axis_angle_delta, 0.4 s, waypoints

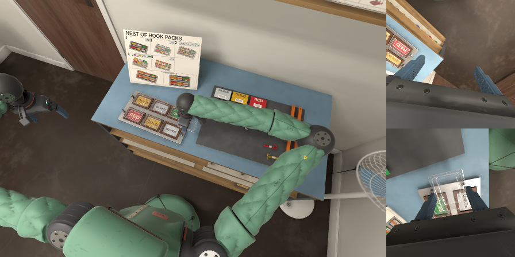R 597 -69 101, 0 -1 -100, -98 20 0, 65. L 445 470 291, 0 0 -100, -34 94 0, 110. Base. Camera 214 -148 1000, 37 5 -93, 17 -99 2

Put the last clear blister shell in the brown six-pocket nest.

right position: -1.7 8.5 -1.1; rotation: 0.38 -0.12 -0.92 1.0; gripper: 6.2
left position: 0.0 0.0 0.0; rotation: 0.76 0.04 -0.65 0.1
base: 0.0 0.0 0.0
